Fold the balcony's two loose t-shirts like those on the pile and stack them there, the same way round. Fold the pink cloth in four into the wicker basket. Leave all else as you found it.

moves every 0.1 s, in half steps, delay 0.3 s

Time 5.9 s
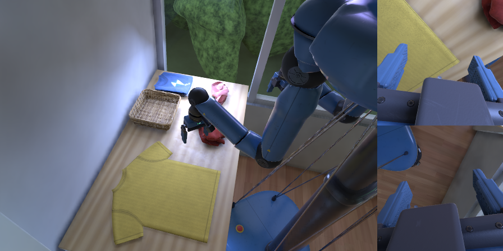C548 R615719493491600497471500596094e663678429 L511715423500600500591501542094e571678375

B480538485
B479540484
B479540483
B480540484
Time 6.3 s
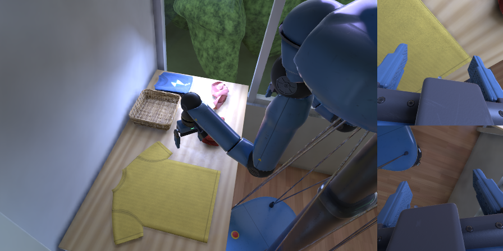C548 R610719482491600498474500597094e657678419 L504715416500600500592500539094e564678368

B480538485
B482535485
B484531487
B487525490
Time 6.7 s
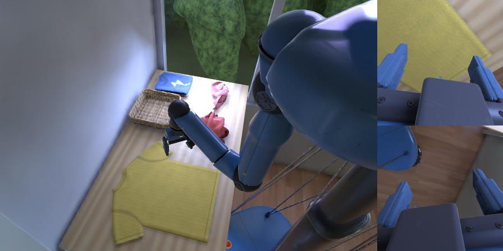C548 R602719465491600498479500598094e644678398 L492715405500600500594500534094e548678353

B491518493
B495511496
hold
hold
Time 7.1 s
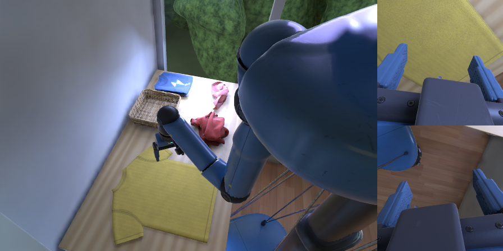C548 R596718456492600499482500598094e637678387 L484716399500600500595500531094e539678345

L503498502
hold
hold
hold
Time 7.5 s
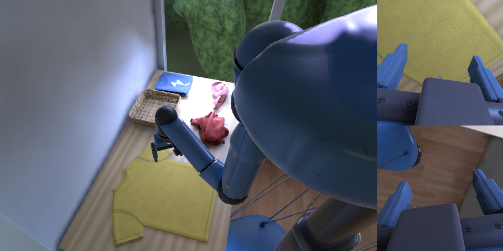C548 R596719456491600498483500598094e636678386 L484716399500600500595500530094e538678345

hold
hold
hold
R488500488500494500500 L499502509500506500500
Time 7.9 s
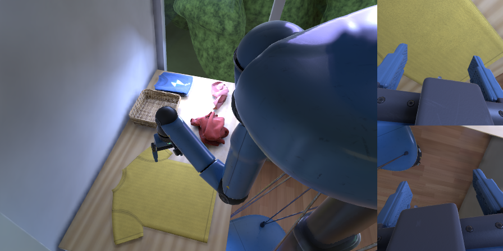C548 R596719455491600499483500598094e636678386 L484715399500600500595500530094e538678344

R474500474501488498494 L495504516500512500494
R458502462502482497500 L490508524500518500500
R447504453502476497490 L487510532500522500490
R444506449501474498500 L487514537500524500500
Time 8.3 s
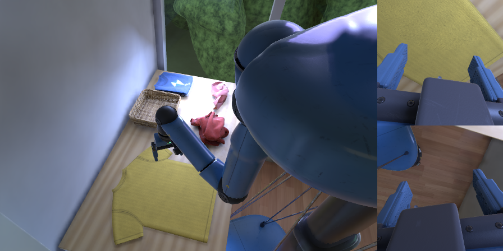C548 R594719454492600498479500598094e636678386 L484716400500600500596500527094e538678345

R445508452501474498497 L489516538500524500495
R447510453499476497500 L490516536500524500500
R447510453499476497496 L489516538502524501496
R447512456501474498500 L490520536502524501500
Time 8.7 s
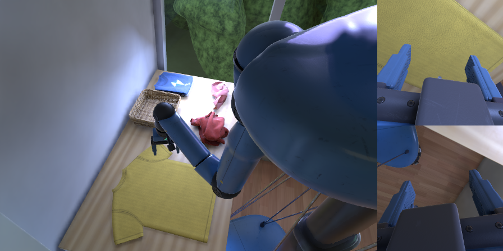C548 R581720442495600499460499592081e635678384 L481719408500600499600500509081e533678351

R447512456501474498496 L490522536500524500496
R448514459501474498500 L490522536500524500500
R449516461502474497496 L490522536500524500496
R450516462501474498500 L490522536502524501500
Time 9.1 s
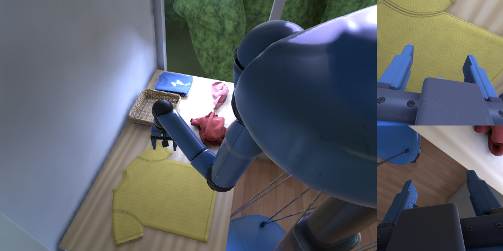C548 R570723432498600499443500582073e633678384 L479724417500600500599500490073e529677356

R452516464501474498494 L491524537503526499495
R452522464500474500500 L491526537501528498500
R451526465499472502495 L491528537500528500494
R453532466500472500500 L491532537500528500500
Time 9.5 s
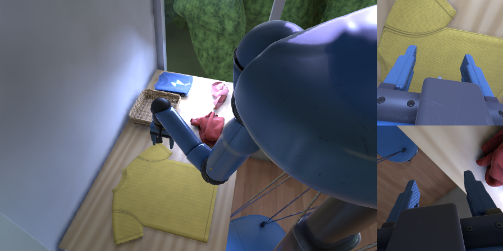C548 R560726425500600500429500571063e629677385 L477728424500600500596500473064e526676360

R454536467500472500495 L491534537502528501495
R455542470499472502500 L493536538502528501500
R457546471499472502495 L493538538500528500495
R457548471500470500500 L493540538500528500500
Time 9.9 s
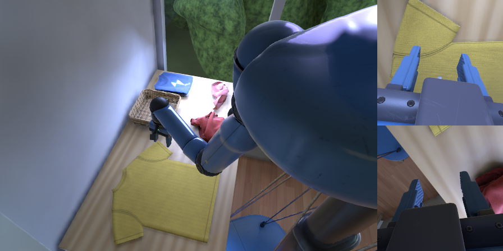C548 R549733417501600500416500554053e623676386 L475735432500600500588500453053e522675367

R457548474499472502497 L494540536502528501497
R466540479499478502500 L494532529502524501500
R478530486500484500500 L495522520500516500500
R490514494 L498512511500508500500
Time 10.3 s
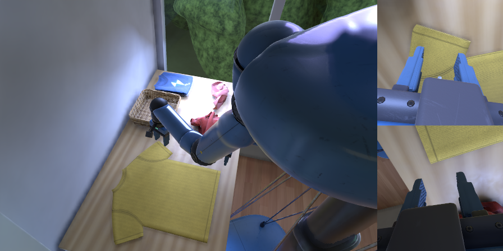C548 R538745410501600500405501532045e613674387 L473745442500600500574500433045e516670377

R497502498501498503500
hold
R503500499
L500498500
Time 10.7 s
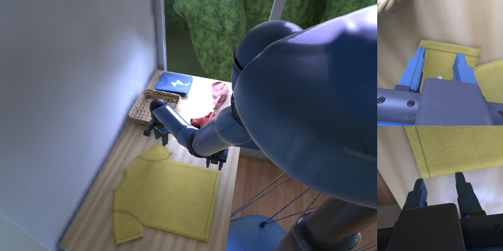C548 R535749408501600500403501525045e610673387 L472749444500600499569499427045e514668380

hold
L501500503
R502500501 L504500505 B500500502
R505498503500502500500 L507498507500502500500 B500500505
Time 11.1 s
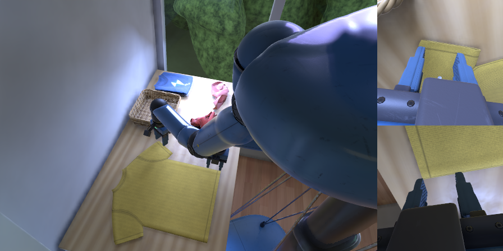C548 R535749408500600500403500525045e610673387 L472749444500600500569500427045e515669380

R507498507500504500500 L510498511500504500500 B500500507
R507500507500504500500 L514500516500504500500 B500499509
R509500508500504500500 L516500519500504500500 B500499512
R513500510500506500500 L520500521500506500500 B500499514
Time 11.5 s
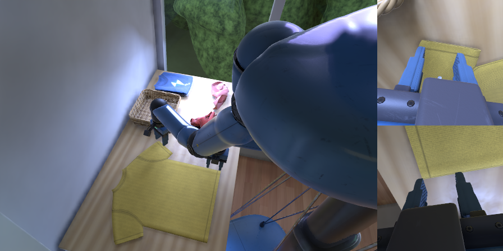C548 R535749408500600500403500525045e611673387 L472749445500600500569500427045e514668380

R514500511500508500500 L522498525502506501500 B501499516
R515500514500508500500 L524498529500506500500 B501499517
R517500515500508500500 L525500532500508500500 B500499519
R517500515500508500500 L527500533500510500500 B500499520
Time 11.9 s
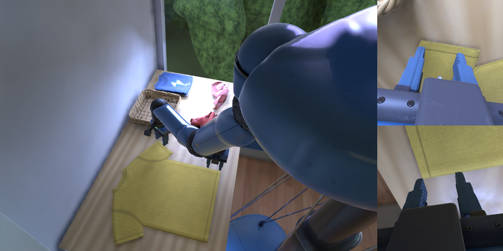C548 R535749408500600500403500525045e611674388 L473749445500600500569500427045e514667380

R517498515500508500500 L530500532500510500500 B501499521
R520500517501508498500 L532498536501508498500 B501499522
R520500517501510498500 L532500536501508498500 B500499523
R520500517500510500500 L531498538500510500500 B500499523
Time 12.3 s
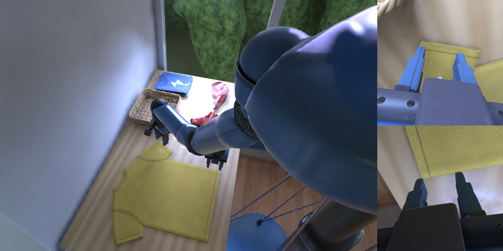C548 R535749409500600500403500525045e612675390 L473749445500600500568500427045e513665381

R520500517500508500500 L534498537500510500500 B501499523
R520500517500508500500 L533498539500510500500 B501499523
R518500516500510500500 L530500535500508500500 B500499522
R518500516500510500500 L528500534502508501500 B500498522
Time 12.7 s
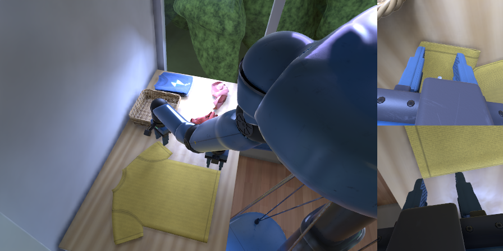C548 R535749409500600500403500525045e612675392 L473749445500600500568500427045e512662381

R517498515500508500500 L530500532500508500500 B501498521
R518498513500508500500 L527498533500508500500 B501499520
R515500514500508500500 L526498530500508500500 B500500518
R513500513500506500500 L522500525501506498500 B500499516
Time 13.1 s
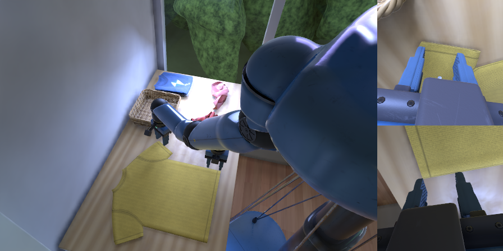C548 R535749409500600500403500526045e613676393 L473749445500600500568500427045e511659382

R513500510500506500500 L519498523501506498500 B500499514
R511500509 L516498519500506500500 B500499513
R509500508500504500500 L516498517 B500500511
R509500505 L512500512500502500500 B501500508
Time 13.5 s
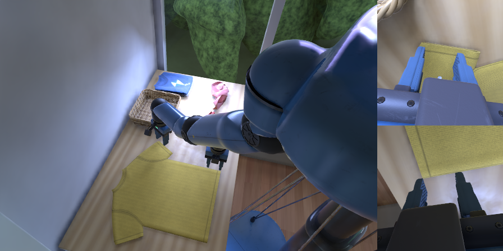C548 R535749409500600500403500526045e613677395 L473749445500600500568500427045e510655383

R505500503501502498500 L506500509 B501500506
L503500507500502500500
hold
hold
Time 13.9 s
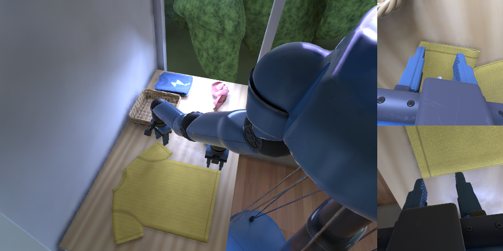C548 R535749409500600500403500525045e613677396 L473749445500600500569500427045e508652384

R503498499
hold
hold
hold
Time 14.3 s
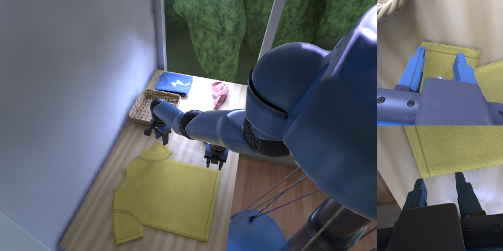C548 R535749409500600500403500525045e613677396 L473749445500600500568500427045e508651385

hold
R500498500 L500498500e503510495
Le506522490
Re503516499 Le508530486
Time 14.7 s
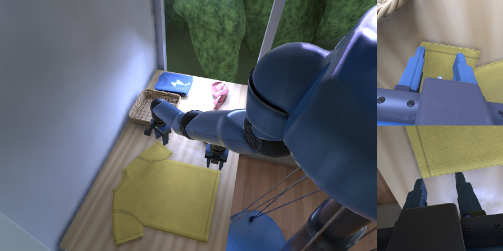C548 R535749409500600500403500525045e613677396 L473749445500600500568500427045e508651385

Re503520499 Le509536485
Re503524499 Le509542485
R500498500e503530499 Le509546485
Re503534499 L500498500e509548485
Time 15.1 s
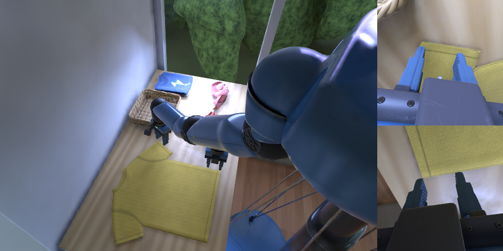C548 R535749409500600500403500525045e613679396 L473749445500600500568500427045e509655383

Re500536500 Le508550486
Re500538500 Le507550488
Re498540499 Le505550491
Re497540501 Le504548493
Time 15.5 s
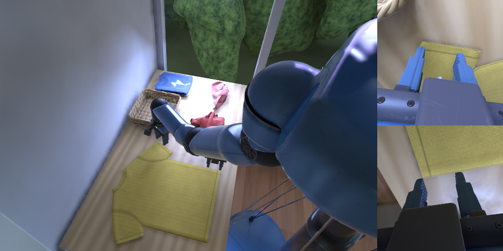C548 R535748409500600500403500525045e614686396 L473748445500600500568500427045e511665380

Re496540500 Le503546495
Re494540501 Le503544495
Re494540501 Le502542497
Re493540500 Le501542498
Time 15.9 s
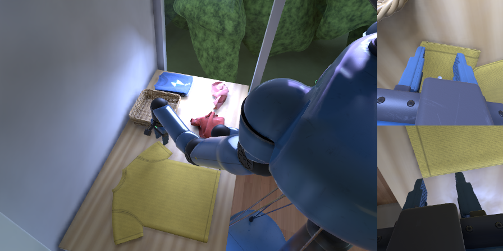C548 R535748409500600500403500525045e614697396 L473748445500600500568500427045e513679377

Re492540502 Le500542500
Re492536502 L500500500e500538500
Re492530502 Le499530502
R500502500e493524500 Le499524502
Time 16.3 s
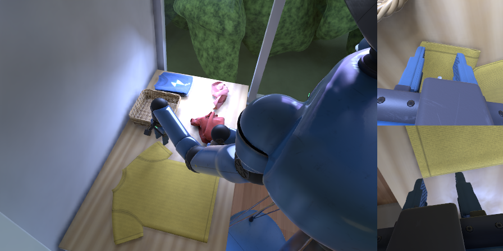C548 R535748409500600500403500525045e612705396 L473748445500600500568500427045e513688376

Re494520501 L500502500e499520502
Re494516501 Le499516502
hold
hold
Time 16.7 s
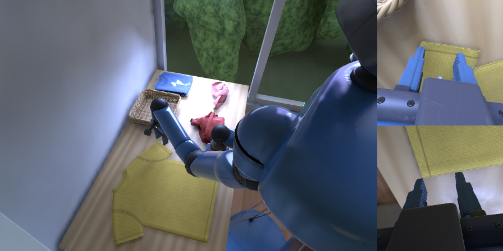C548 R535749409500600500403500525045e611710396 L473748445500600500568500427045e513693376

hold
hold
L502500501
R502500501 L504500505 B500500502
R505500503500502500500 L506500509500502500500 B500500505
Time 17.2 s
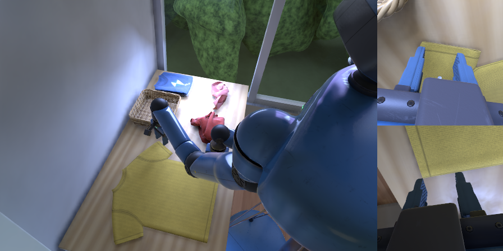C548 R535749409500600500403500525045e611712396 L473749445500600500568500427045e513695377

R507500504500504500500 L510500511500504500500 B500500507
R509500508500504500500 L514500516500504500500 B500499509
R511500509500504500500 L518500520500504500500 B500499512
R513500510500506500500 L521500523500506500500 B501499515
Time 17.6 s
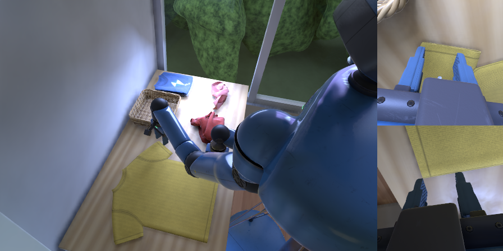C548 R535749409500600500403500525045e611712397 L473749445500600500568500427045e513695377

R516500512500508500500 L524500526500508500500 B501499517
R515500514500508500500 L524500529500508500500 B500499518
R517500515500508500500 L527498533500508500500 B500500519
R519500514500508500500 L531498533500508500500 B501499521
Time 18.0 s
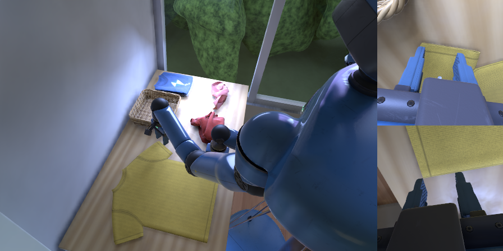C548 R536749409500600500403500526045e611713398 L473749446500600499568500427045e513693377

R518500516500508500500 L530498535500508500500 B501499522
R519500519500508500500 L532500536500510500500 B500499523
R520500517500510500500 L532500536502510501500 B500499523
R519500514501510498500 L530500535503508499500 B501499522
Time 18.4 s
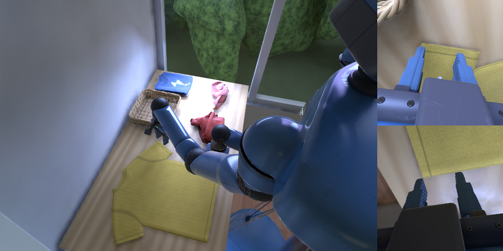C548 R536749409500600500403500525045e611713399 L473749446500600499568500427045e513690377

R519500514501508498500 L532500536501508498500 B501499522
R518500516500508500500 L530498535500508500500 B500499522
R518500516500508500500 L528500531500508500500 B500499520
R518500513500508500500 L526498530500508500500 B501499518
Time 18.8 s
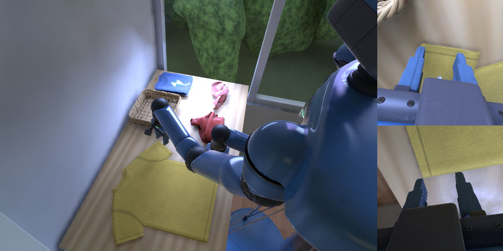C548 R535749409501600500403501525045e611713401 L473749446500600500568500427045e513686377

R513500513500508500500 L525498527500508500500 B501499517
R512500512500506500500 L520500524500506500500 B500499516
R511500509500504500500 L518500520500506500500 B500499513
R510498506502504501500 L514498516 B500500511
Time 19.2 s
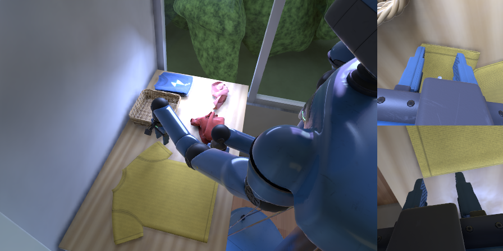C548 R535749409500600499403501526045e611714402 L473749446500600499568500427045e513683377

R509498505502504501500 L510498513500502500500 B500500508
R505500503 L506500509 B500500505
L505500503500502500500 B500500503
hold
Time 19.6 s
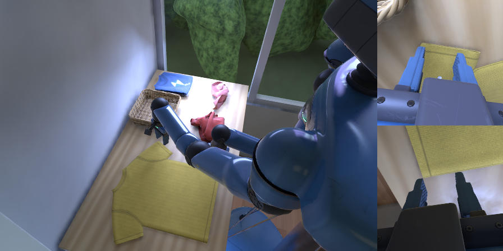C548 R536749409500600500403500526045e612714402 L473749446500600499568499427045e513680377

hold
R500500500
R500508500 L500508500
R500518500 L500518500
R498528499 L498528499
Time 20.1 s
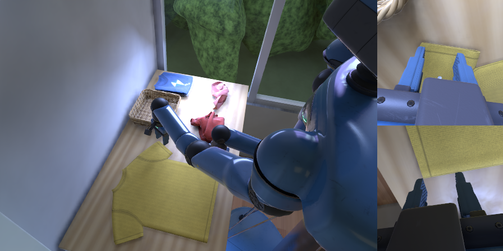C548 R535749409500600500403500525045e612714403 L473749445500600499568499427045e513680377

R498534499 L497532498
R498530499 L498528499
R500520500 L500522500502500501500
R500510500
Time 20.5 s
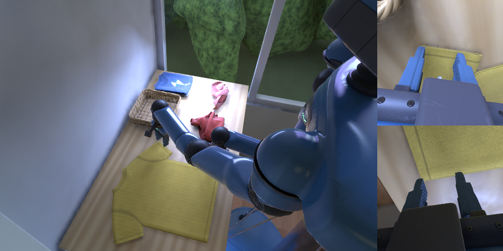C548 R535754408500600500403500525045e613714402 L473754445500600499568499427045e512678378

L501502498
hold
hold
hold
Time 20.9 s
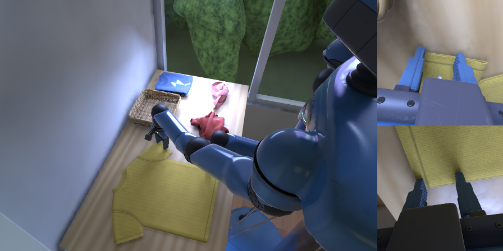C548 R535758409500600500403500525045e613714402 L473757445500600500568500427045e512677379

R501502498 L500504500
L500506500
R500504500 L500506500
R500504500 L500508500
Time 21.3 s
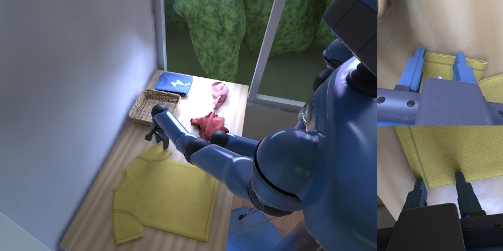C548 R535758408500600500403500525045e613714402 L473758445500600500568500427045e512677379

R500504500
R499506502
hold
R500504500500500500493 L501506498500500500494
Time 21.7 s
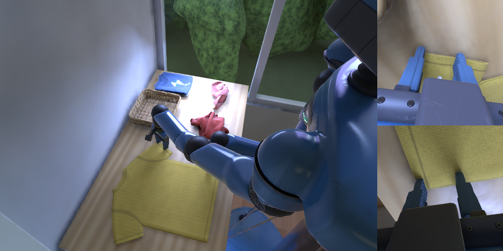C548 R535758408500600500403500525045e613714402 L473758445500600500568500427045e511676380

hold
L500506500500500500494
R499506502500500500504
R499504502
L499508497
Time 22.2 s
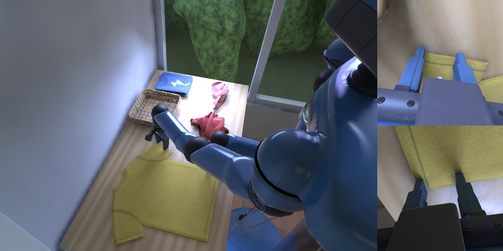C548 R535758408500600500403500525045e613714402 L473758445499600500568500427045e512677379

R499504502500500500495 L499508497501500498494
hold
R500506500500500500494 L500506500
hold
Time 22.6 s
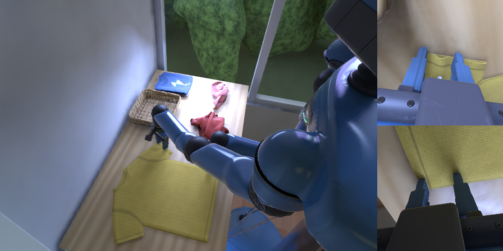C548 R535758408500600500403500525039e613714402 L473758445500600500568500427034e512677379

L500508500
hold
R499504502500500500494 L501506498500500500494
hold
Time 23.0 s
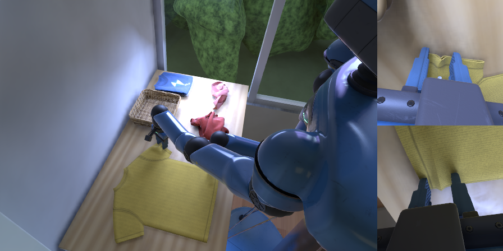C548 R535758408500600500403500525033e613714402 L473758445500600500568500427033e511677379

R499506502
L500508500
hold
R501504503
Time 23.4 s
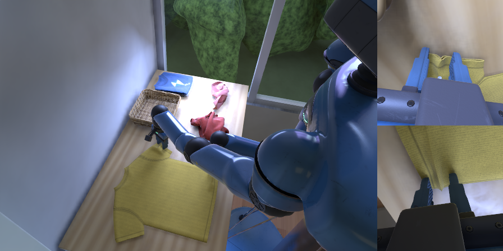C548 R535758408500600499403500525027e613714402 L473758445500600501568500427033e512677379

R499504502502500501494 L500506500500500500494
hold
R500506500
hold
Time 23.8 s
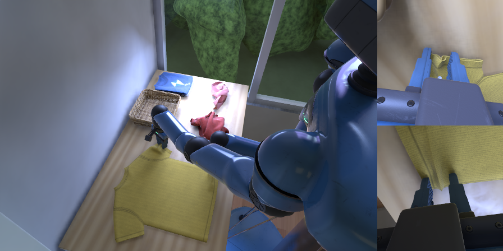C548 R535758408500600499403500525027e613714402 L473758445500600500568500427028e511677379

hold
R499504502
R499504502500500500494 L501508498498500499494
L501506498
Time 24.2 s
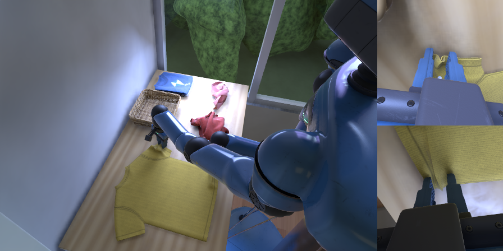C548 R535758408500600500403500525022e614714402 L473758445500600501568501427022e512677379

hold
hold
R502506501 L500508500
hold
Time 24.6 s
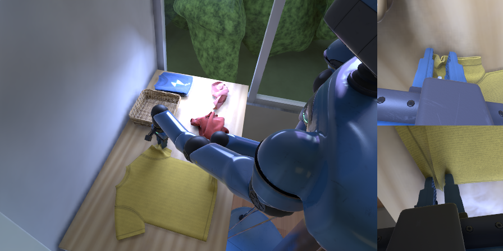C548 R535758408500600500403500525016e614714402 L473758445500600500568500427022e511676379

R499506502501500498494 L501508498500500500494
R499504502
hold
R500506500
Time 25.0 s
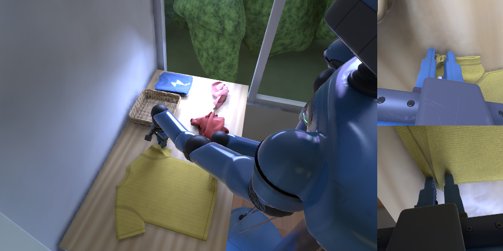C548 R535758408499600500403499525016e614714402 L473758445500600500568500427016e511675380

hold
hold
R502506501498500499497 L501508498500500500497
R502504501498500499497
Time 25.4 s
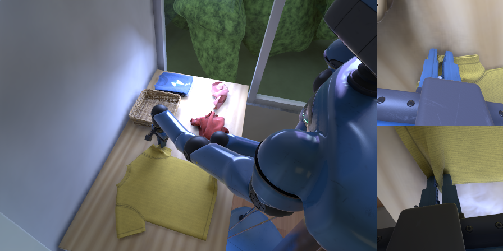C548 R535758408500600500403500525011e613714402 L473758445500600500568500427011e511676379

L501506498
hold
R500506500500500500495 L500506500500500500495
hold
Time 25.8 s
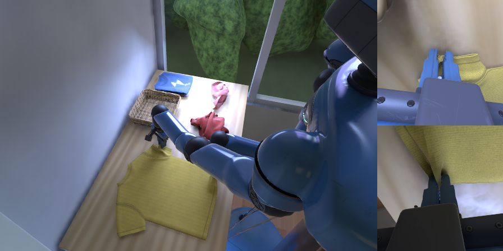C548 R535758408500600500403500525006e613714402 L473758445500600500568500427007e512677379

L498508499
hold
R502504501 L500506500
hold
